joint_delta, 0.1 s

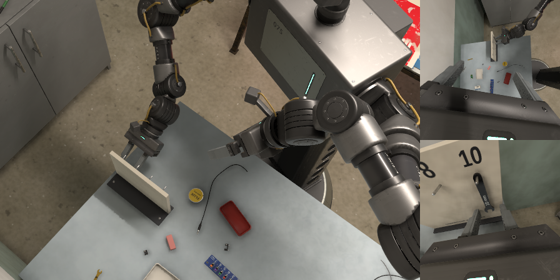R joints 32 36 -88 97 31 -38 -129, 549 -157 862, 82 27 -50, 31 -95 1, 43. L joints 133 40 -80 143 -66 17 -60, 383 118 1362, 38 -43 -82, -92 -10 -37, 110. Torso joints 874. Camera 691 441 2363, -25 -32 -91, -84 55 3

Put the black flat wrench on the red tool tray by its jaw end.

R500500500499499500500460
